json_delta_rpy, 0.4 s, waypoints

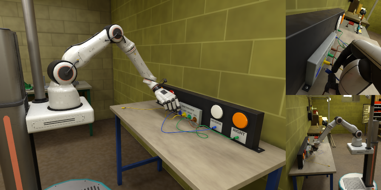R 743 -42 41, 35 -14 -93, 2 -99 16, 0, tips 28 52 154, 26 78 157, 9 64 89, -14 61 78, -31 60 71. Base. Camera 23 -972 452, 44 87 -24, 89 -45 1

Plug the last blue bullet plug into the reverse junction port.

{"arm": {"position": {"x": 7.7, "y": 0.8, "z": -12.1}, "rotation": {"roll": 0.0, "pitch": 4.1, "yaw": 3.7}, "thumb": {"thumb_x": 0.4, "thumb_y": 7.3, "thumb_z": -4.1}, "index": {"index_x": 0.9, "index_y": -5.2, "index_z": -2.3}, "middle": {"middle_x": 0.0, "middle_y": 0.0, "middle_z": 0.2}, "ring": {"ring_x": -0.2, "ring_y": 0.3, "ring_z": -0.3}, "little": {"little_x": 0.2, "little_y": -0.2, "little_z": -0.1}}, "base": {"forward": 0.1, "left": 0.0, "turn_left": 0.0}}
